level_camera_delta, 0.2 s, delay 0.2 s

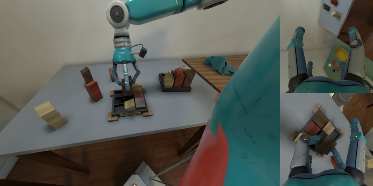R -53 228 310, 7 93 -36, -99 1 -17, 36, tips 0 -24 122, 76 0 122, 0 25 122, -76 0 121. L -416 -41 -241, -8 52 85, 92 36 -13, 126, tips 0 73 123, 73 0 123, 0 -73 123, -73 0 123. Base. Head -46 43. Camera 353, 0 68 73, 100 0 0

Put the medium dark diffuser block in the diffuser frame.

R500533499500500500485t500522489i500500500m500469482r500500500 L500500500 B500500500
